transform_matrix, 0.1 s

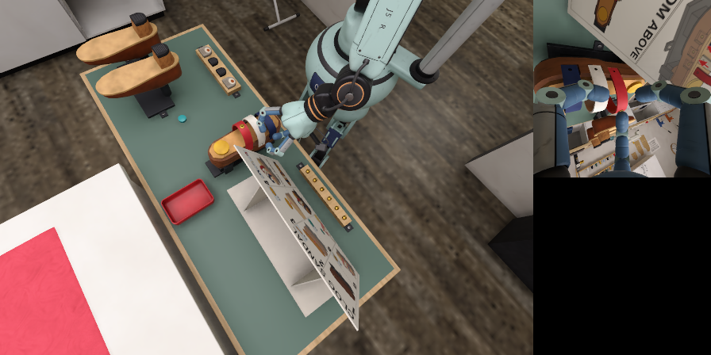R 432 4 163, 45 -43 -78, 77 -26 58, 36, tips 0 -26 132, 23 13 132, -22 13 133. Base. Camera 708 184 746, -31 -17 -94, -65 75 7
matrix: 0.454 0.772 0.445 0.432 0.864 -0.259 -0.433 0.004 -0.218 0.581 -0.784 0.163; gripper: 0.036; thumb: 0.000 -0.026 0.132; index: 0.023 0.013 0.132; middle: -0.022 0.013 0.133
base: 0.000 0.000 0.000

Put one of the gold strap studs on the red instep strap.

matrix: 0.231 0.856 0.464 0.413 0.951 -0.097 -0.294 0.036 -0.207 0.509 -0.836 0.117; index: 0.022 0.014 0.133
